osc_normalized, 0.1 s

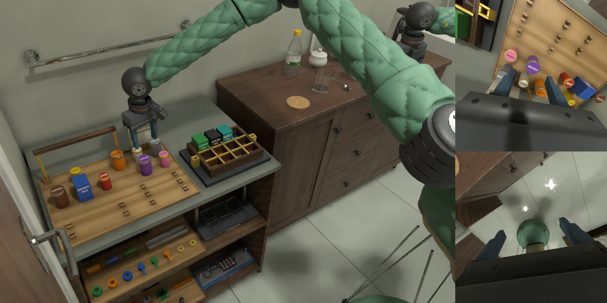R 631 -114 1018, 0 0 -100, 0 -100 0, 110. L 620 790 895, 1 1 -100, -52 86 0, 60. Base. Camera -303 789 1609, 73 -22 -65, -26 -96 3

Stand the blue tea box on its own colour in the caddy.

[0.001, 0.002, 0.000, 0.000, 0.000, 0.000, -1.00, -0.020, 0.074, 0.000, -0.004, 0.002, 0.118, -0.09, 0.000, 0.000, 0.000]
